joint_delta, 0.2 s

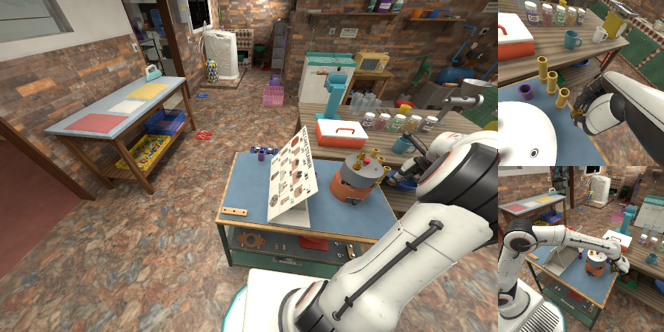R joints 42 25 89 -9 41 10, 598 -435 154, 11 23 -97, 50 -85 -15, 11, tips 21 50 175, 34 82 178, 8 83 176, -14 60 80, -31 59 73. Torso joints 420. Base. Camera 22 165 730, 70 9 -71, 13 -99 0

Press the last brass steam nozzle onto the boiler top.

R491465479473569494490t503517495i498488496m500494497r500502499l501500500 B500500500
